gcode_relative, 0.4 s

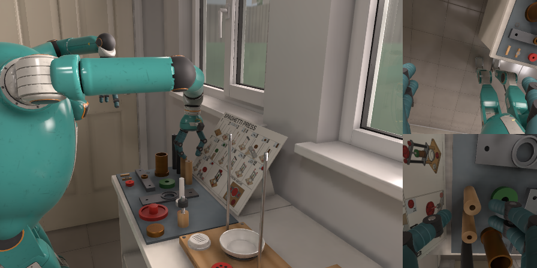R 525 -114 131, -5 1 -100, -100 8 5, 45, tips 0 -32 146, 12 31 147, -12 31 147. L 358 234 288, 0 0 -100, 0 -100 0, 126, tips 0 75 145, 12 -74 147, -12 -74 147. Base. Camera -101 -1084 521, 55 79 -27, 82 -57 1

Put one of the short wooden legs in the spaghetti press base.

T1 G91 G1 X-2.0 Y2.1 Z-37.0 A0.0 B0.0 C0.0 S30.4
T1 M100 (thumb) 0.0 3.9 -0.9
T1 M100 (index) 0.0 -2.6 -1.0
T1 M100 (middle) 0.0 -2.6 -1.0
